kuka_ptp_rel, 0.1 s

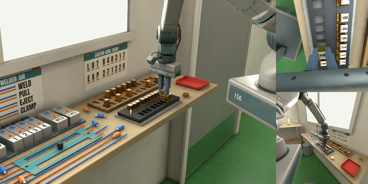R joints 19 50 -45 123 66 36 39, 293 -339 825, 0 0 -100, 48 -88 0, 15. Torso joints 547. Base. Camera 930 763 1329, -40 -84 -37, -91 42 3

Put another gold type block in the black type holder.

PTP_REL {A1 0.73, A2 0.73, A3 0.96, A4 -0.23, A5 1.06, A6 -0.61, A7 -0.88}
GRIP(0.0)
